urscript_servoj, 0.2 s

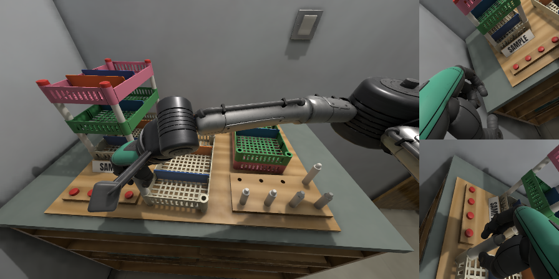R joints 104 24 -89 122 67 -57 46, 353 134 1007, 6 9 -99, 47 87 11, 20, tips 14 31 123, 24 65 125, 6 67 124, -10 42 57, -22 41 52. L joints 120 134 -67 132 111 -92 -6, 227 445 1112, 0 0 -100, -99 15 0, 19, tips 17 -23 107, 17 -71 107, 7 -44 74, -10 -40 66, -21 -39 60. Torso joints 236. Base. Camera 148 -9 1297, 76 -9 -64, -10 -99 1
servoj([1.8122, 0.4147, -1.5474, 2.1375, 1.1648, -1.0003, 0.8052]) # right
rq_move(202) # right
set_thumb([0.014, 0.031, 0.123]) # right
set_index([0.024, 0.065, 0.125]) # right
set_middle([0.006, 0.067, 0.124]) # right
set_ring([-0.010, 0.042, 0.057]) # right
set_little([-0.022, 0.041, 0.052]) # right
servoj([2.0955, 2.3372, -1.1768, 2.3078, 1.9305, -1.6090, -0.1082]) # left
rq_move(205) # left
set_thumb([0.017, -0.023, 0.107]) # left
set_index([0.017, -0.071, 0.107]) # left
set_middle([0.007, -0.044, 0.074]) # left
set_ring([-0.010, -0.040, 0.066]) # left
set_little([-0.021, -0.039, 0.060]) # left
set_torso([0.236])
set_base([0.000, 0.000, 0.0000])

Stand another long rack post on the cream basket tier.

servoj([1.8389, 0.4151, -1.5113, 2.1296, 1.2208, -1.0226, 0.7857]) # right
rq_move(182) # right
set_thumb([0.014, 0.026, 0.124]) # right
set_index([0.024, 0.068, 0.125]) # right
set_middle([0.006, 0.070, 0.124]) # right
set_ring([-0.010, 0.040, 0.061]) # right
set_little([-0.021, 0.039, 0.056]) # right
servoj([2.0956, 2.3381, -1.1773, 2.3084, 1.9304, -1.6088, -0.1085]) # left
set_index([0.017, -0.071, 0.108]) # left
set_middle([0.006, -0.044, 0.074]) # left
set_base([0.000, 0.000, -0.0002])
